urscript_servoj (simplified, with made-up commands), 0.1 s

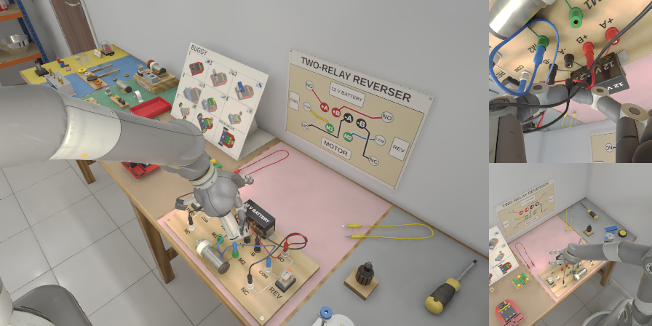R joints 46 9 56 126 -56 46 -19, 542 -34 935, 32 -28 -91, 68 73 1, 1, tips 0 -15 159, 30 125 156, 0 9 161, -30 122 158. Torso joints 649. Base. Camera 212 -388 1553, 52 54 -66, 70 -72 -3
servoj([0.8071, 0.1601, 0.9726, 2.2024, -0.9760, 0.8075, -0.3259])
rq_move(253)
set_thumb([0.000, -0.015, 0.159])
set_index([0.030, 0.125, 0.156])
set_middle([0.000, 0.009, 0.161])
set_ring([-0.030, 0.122, 0.158])
set_torso([0.649])
set_base([0.000, 0.000, 0.0000])

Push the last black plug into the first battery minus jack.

servoj([0.7882, 0.1764, 0.9620, 2.2033, -1.0095, 0.8167, -0.3002])
rq_move(255)
set_thumb([0.000, -0.003, 0.152])
set_index([0.030, 0.126, 0.156])
set_middle([0.000, -0.010, 0.149])
set_base([0.000, 0.000, -0.0001])
